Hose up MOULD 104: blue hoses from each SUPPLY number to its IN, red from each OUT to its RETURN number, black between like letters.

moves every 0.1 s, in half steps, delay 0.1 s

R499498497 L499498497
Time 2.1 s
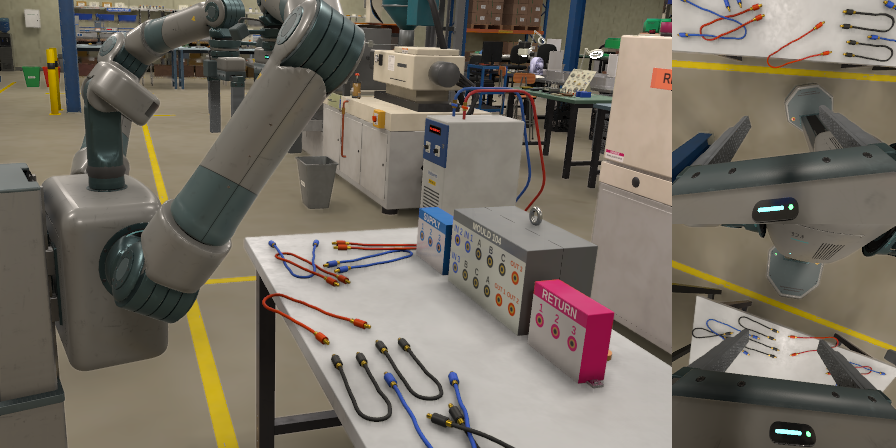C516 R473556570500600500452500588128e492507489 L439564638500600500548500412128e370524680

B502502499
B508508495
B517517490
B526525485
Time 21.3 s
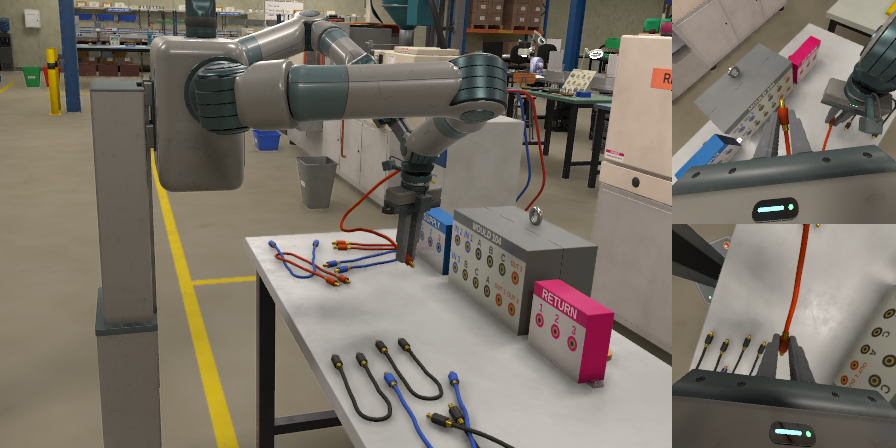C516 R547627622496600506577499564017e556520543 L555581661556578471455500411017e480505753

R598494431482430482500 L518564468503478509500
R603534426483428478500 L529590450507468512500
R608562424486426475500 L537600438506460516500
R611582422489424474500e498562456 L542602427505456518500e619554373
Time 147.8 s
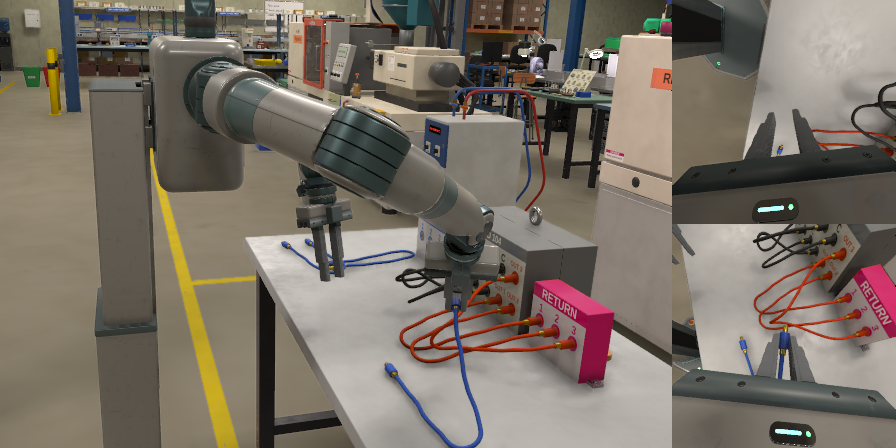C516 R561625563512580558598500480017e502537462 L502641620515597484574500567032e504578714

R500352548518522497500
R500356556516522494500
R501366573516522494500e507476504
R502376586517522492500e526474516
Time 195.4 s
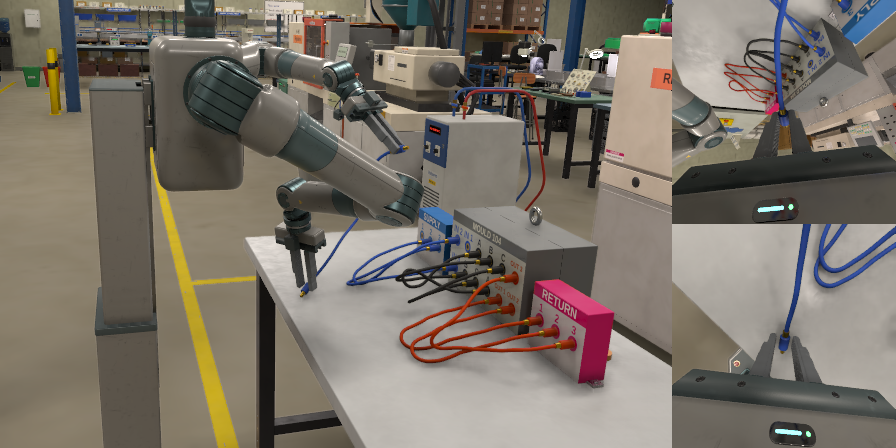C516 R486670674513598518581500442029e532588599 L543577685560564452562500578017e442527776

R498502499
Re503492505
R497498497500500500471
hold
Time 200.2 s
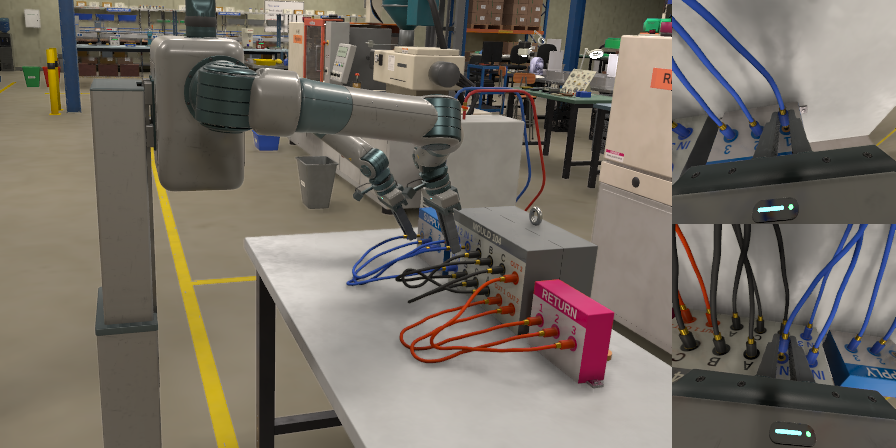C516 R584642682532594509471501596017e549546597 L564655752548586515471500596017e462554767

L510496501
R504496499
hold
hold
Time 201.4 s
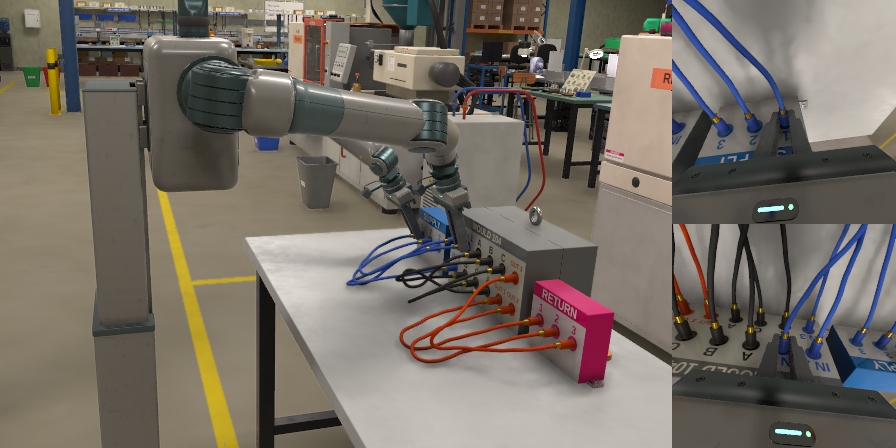C516 R588642683530595508472501596017e546550602 L568655753545588514471500596017e469553763

R510500503 L512496503
R498500499 L500496500
R491498495 L495496496
R491498495 L495496496
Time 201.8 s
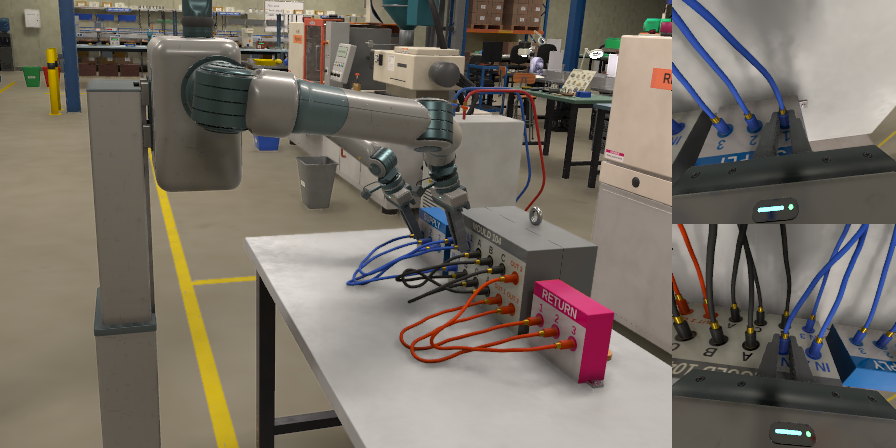C516 R588642683532594509471501596017e548548599 L568655753547587514471500596017e466553765

hold
hold
hold
R497498497500500500515 L499496498501500498515
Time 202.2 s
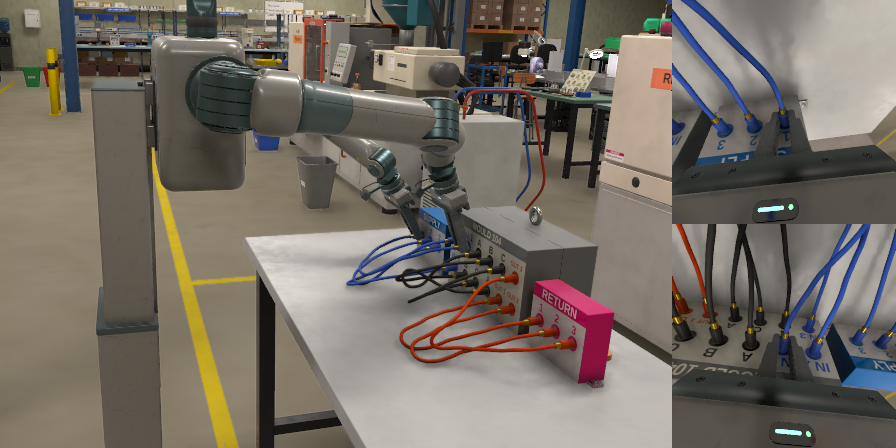C516 R588642683533594510471500596018e549547598 L568655753548586515471500596023e465554765

R499496498 L501494498500500500500
R501486496 L499488498
R499474496500500500503 L497476495499502502506
R496456486 L486454490499506504500
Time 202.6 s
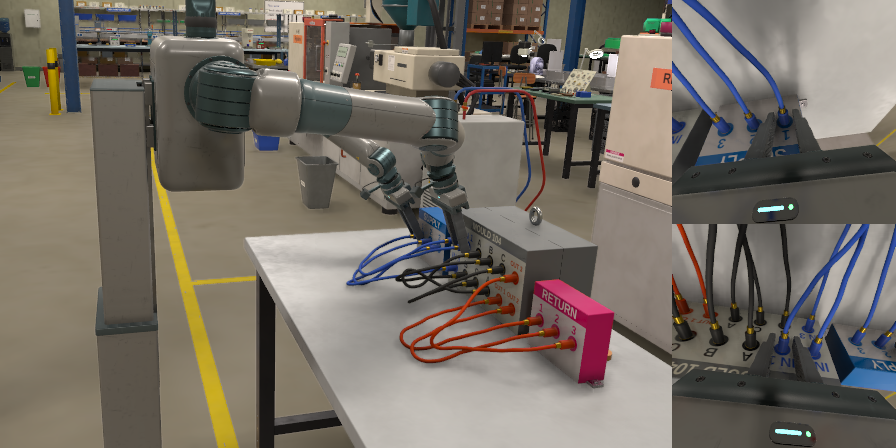C516 R588640683533594509471500596035e548546598 L568654753548587514472500596038e465553765

R490444472499502502511 L475434480498512508522e490452514
R485440439499508504500 L451420461497526518500
R479448408498514506514 L432414442496542528527
R481460375498518508500 L416414425497554539500
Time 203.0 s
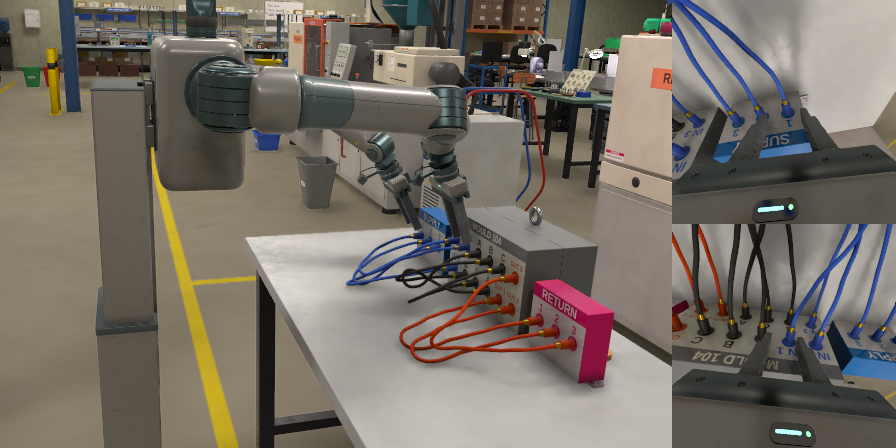C516 R586631675532594508475501597060e552538590 L561642748542591507484499599087e461543769

R481470359499520510514 L408416416499562546524
R482476351499520512500 L405416411502568549500
R480478348499522512514e517470378 L405416412506568550509e518464495
R480478348499522512500 L409418413511566547500
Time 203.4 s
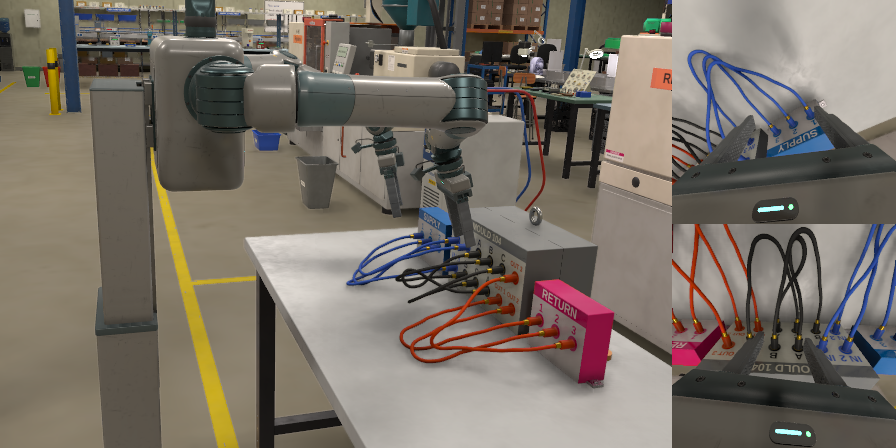C516 R583627651527596504486500599088e557533568 L546628734517598497522499597120e461532769

R480476348499522512515 L413424420514562544500e555434470
R480478348499522512500 L429438437515550536500
R480478348499522512512 L447454455511536526500
R481480346499522512500 L469474472508520517500
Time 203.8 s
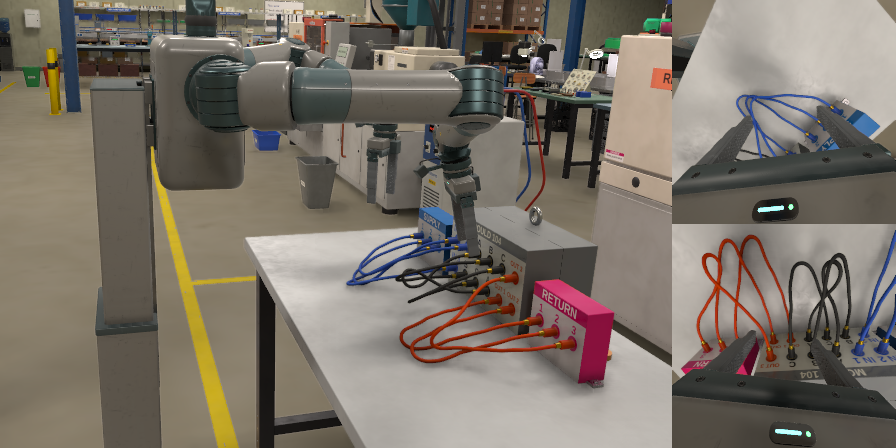C516 R580623625521598501499499600115e557528545 L533617723496600503552499586120e468523765

R482476351499520512505
R481476353499520512500
R481476353499520512500e459482371
R480478356500522513500
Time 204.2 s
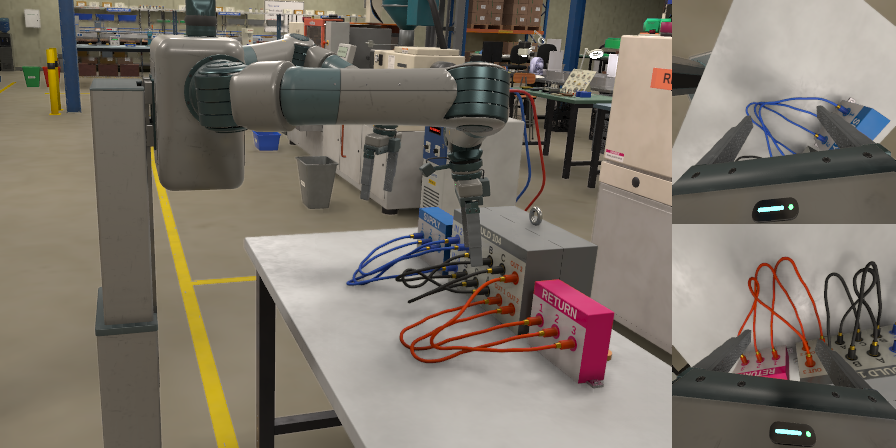C516 R577619600514599498511500599120e552525521 L532616721493600505555500584120e470522764

R481478365501520511500
R484484391500516508500
R490488422500510506500
R494494457499506504500
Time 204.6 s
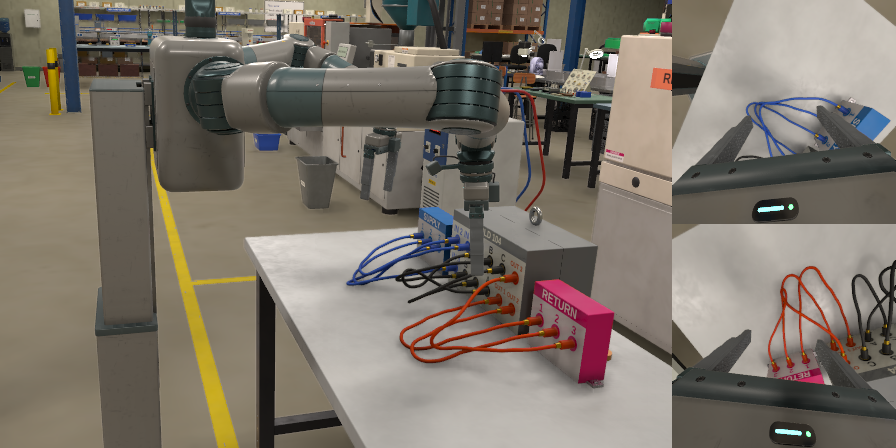C516 R575616578509600498522500598120e543524503 L532615721493600505555500584120e470522764

R497496482
hold
hold
hold
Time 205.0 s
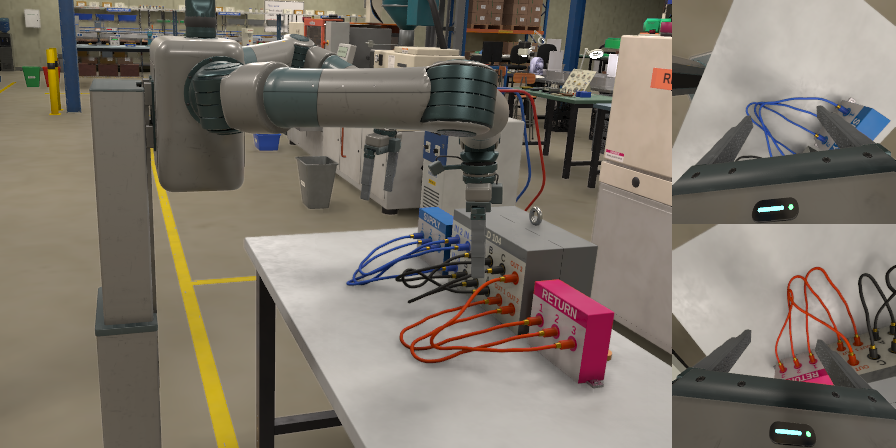C516 R575616578508600498523500597120e542524502 L532616721492600505555500584120e470522764

hold
hold
hold
R498496501
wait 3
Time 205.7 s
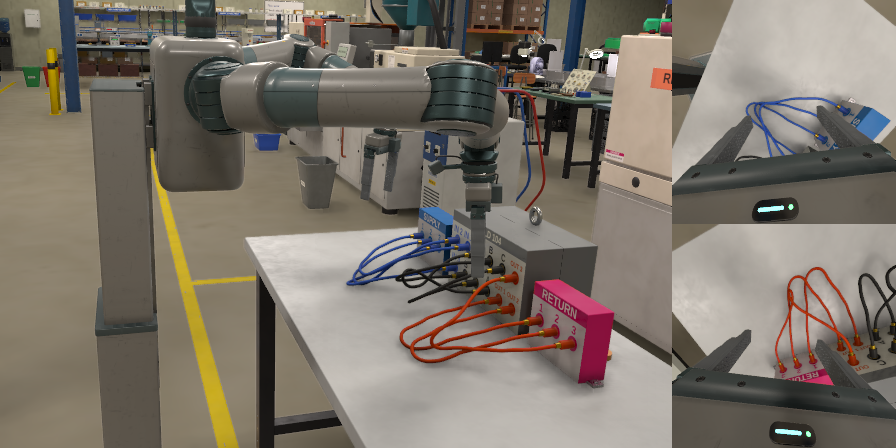C516 R575616578508600498523501597120e542524502 L532616721492600505555500584120e470522764

hold
hold
hold
hold
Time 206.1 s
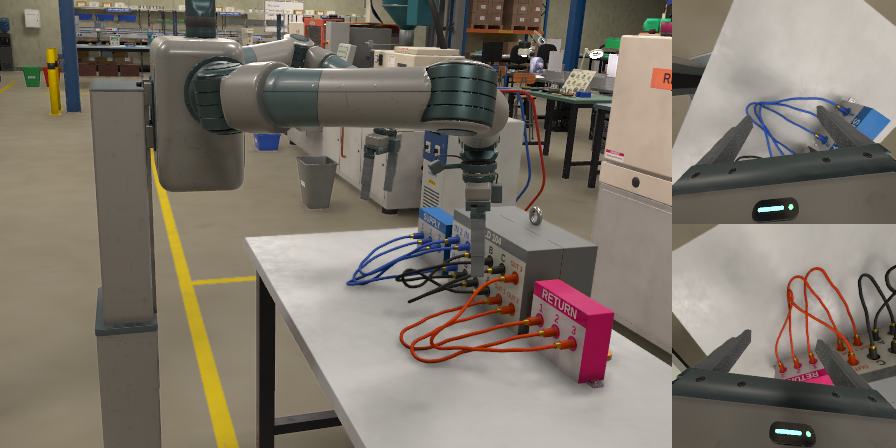C516 R575616578508600498523500597120e542524502 L532616721492600505555500584120e470522764

hold
hold
hold
hold
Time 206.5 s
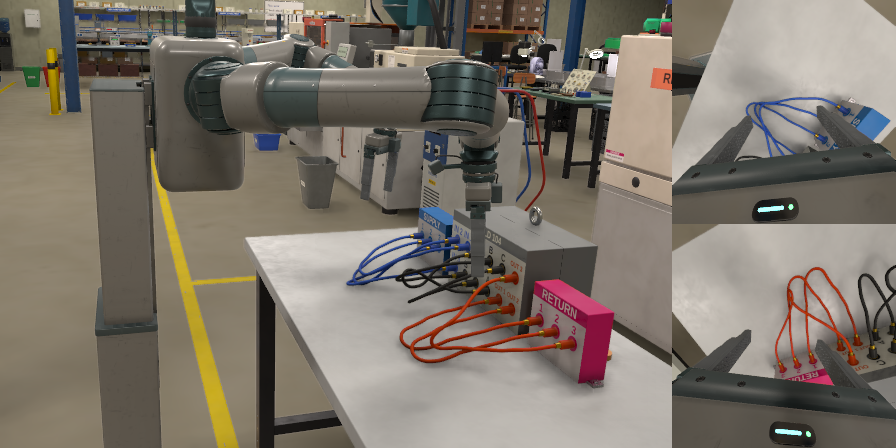C516 R575616578508600498523500597120e542524502 L532616721492600505555500584120e470522764

done
